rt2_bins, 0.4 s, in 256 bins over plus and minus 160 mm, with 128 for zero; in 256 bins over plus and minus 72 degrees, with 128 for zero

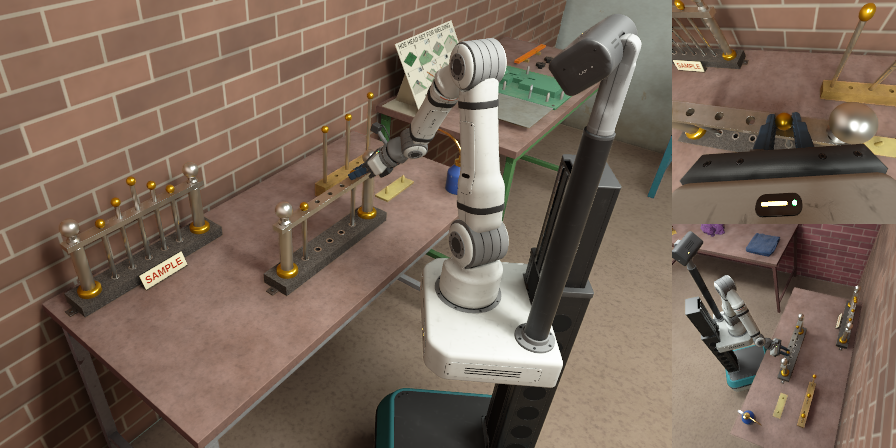R 372 -365 1009, 72 -28 -64, -37 -93 0, 23. Base. Camera 307 1081 1864, 7 -81 -58, -100 -9 1

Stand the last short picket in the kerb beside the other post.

0 128 128 126 128 128 128 176 128 128 128
